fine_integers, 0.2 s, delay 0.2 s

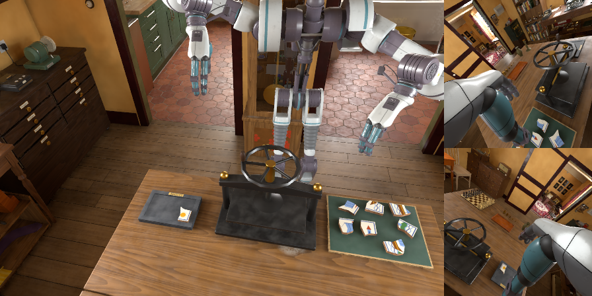R 560 -408 580, 0 0 -100, 100 0 0, 119, tips 21 -14 152, 30 130 154, 6 130 155. L 661 158 412, 0 1 -100, -78 63 0, 85, tips 21 -5 153, 30 -110 155, 6 -110 154. Base. Camera 1476 -209 1098, -73 -13 -67, -12 99 -6
55992,-40757,57979,-22172,-22212,-13,11900,2126,-1358,15190,2995,12958,15361,573,13025,15452,66066,15849,41208,-13482,28289,110,8482,2127,-520,15320,2981,-11037,15489,584,-11048,15442,0,0,0

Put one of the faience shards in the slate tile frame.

56048,-40829,57992,-22175,-22211,4,11900,2124,-1353,15192,2996,12954,15362,572,13023,15453,67973,15362,31822,-3513,31184,-36,7479,2154,-858,15318,2979,-10831,15489,584,-10802,15443,1,-3,0
